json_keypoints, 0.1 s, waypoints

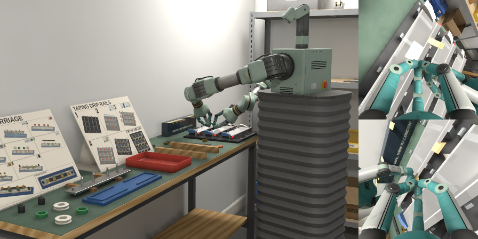R 563 -17 42, 78 21 -59, -57 -15 -81, 0, tips 0 -9 147, 7 4 146, -6 3 147. L 606 -5 46, 2 -60 -80, -11 -80 59, 0, tips 0 8 146, 6 -4 147, -7 -5 146. Base. Camera -1115 2051 505, 68 -72 -16, -73 -69 0
{"right": {"points": [469.3, -42.3, 112.8, 568.5, -15.7, 50.0, 557.1, -18.7, 33.9], "thumb": [0.0, -9.2, 146.9], "index": [6.8, 3.6, 146.3], "middle": [-5.5, 3.3, 146.7]}, "left": {"points": [603.6, 67.2, 142.5, 604.5, -12.7, 52.4, 606.8, 3.2, 40.5], "thumb": [0.0, 7.9, 146.2], "index": [6.2, -3.6, 146.9], "middle": [-6.8, -5.1, 146.4]}, "base": [0.0, 0.0, 0.000]}

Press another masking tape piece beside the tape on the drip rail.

{"right": {"points": [468.7, -42.8, 111.9, 568.4, -15.8, 49.9, 557.1, -18.7, 33.7], "thumb": [0.0, -2.4, 144.0], "index": [0.2, -0.2, 142.7], "middle": [1.9, -1.5, 142.3]}, "left": {"points": [601.1, 65.3, 134.8, 602.6, -14.8, 44.9, 605.0, 1.4, 32.8], "thumb": [0.0, 5.7, 145.1], "index": [2.1, -1.5, 144.8], "middle": [-3.6, -3.1, 144.4]}, "base": [-0.2, 0.4, 0.000]}
